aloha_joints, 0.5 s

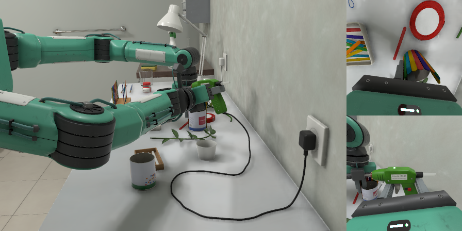R joints 76 4 -92 75 158 26 80, 735 241 181, 68 73 -3, 69 -62 37, 55. L joints 81 54 -86 82 85 -86 -73, 661 404 57, 0 0 -100, 98 -20 0, 7. Torso joints 519. Base. Camera 636 -801 438, -3 95 -30, 100 2 -4
[1.422, 0.935, -1.499, 1.433, 1.482, -1.505, -1.278, 0.06, 1.333, 0.068, -1.605, 1.314, 2.757, 0.445, 1.390, 0.50, 0.519, 0.000, 0.000, 0.000]

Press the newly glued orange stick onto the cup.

[1.421, 0.939, -1.497, 1.431, 1.484, -1.507, -1.361, 0.07, 1.333, 0.068, -1.604, 1.315, 2.757, 0.446, 1.390, 0.50, 0.520, 0.000, 0.000, 0.000]
